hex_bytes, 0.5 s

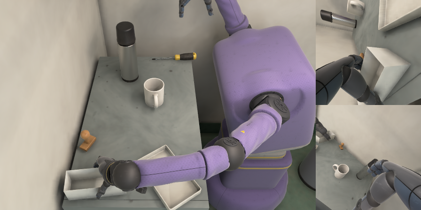R 131 470 873, 0 100 0, -100 0 1, 83, tips 17 -11 104, 26 92 107, 7 92 107. L -182 762 392, -58 80 -15, 16 -7 -98, 83, tips 17 11 104, 26 -92 107, 7 -92 107. Camera 814, 0 74 68, 100 0 0

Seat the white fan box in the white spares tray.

7FF80080080080080000080080080080080080080080080080280081D800800800000800800800800800800800800800
